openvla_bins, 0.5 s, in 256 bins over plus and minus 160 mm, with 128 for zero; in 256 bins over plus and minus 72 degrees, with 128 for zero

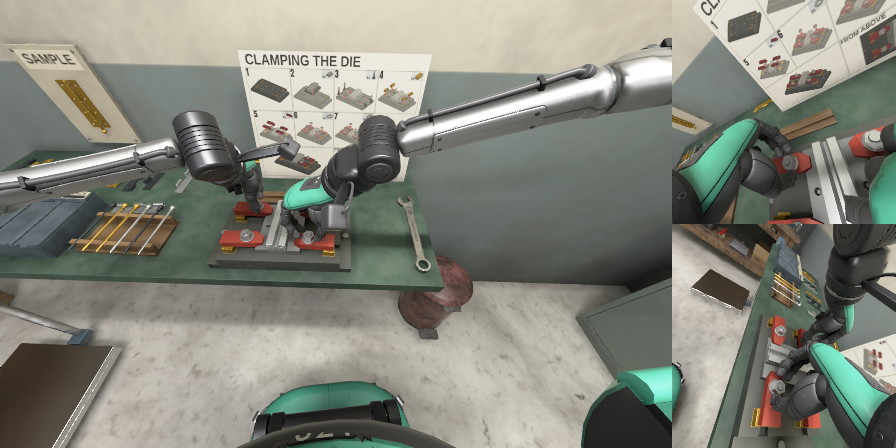R -55 17 435, -1 64 77, -94 -28 22, 26, tips 15 26 125, 24 67 125, 6 68 125, -10 40 66, -21 39 60. L -175 -50 489, -2 64 77, 24 75 -61, 26, tips 15 -27 124, 24 -67 126, 6 -67 125, -10 -40 65, -21 -39 58. Base. Camera 427, 1 -65 -76

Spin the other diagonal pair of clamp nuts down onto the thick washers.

128 128 128 128 122 121 50 128 133 128 128 124 128 128 124 128 128 128 128 128 128 128 128 128 128 128 122 120 52 128 125 129 128 133 128 128 131 129 128 128 128 128 128 128 128 128 128
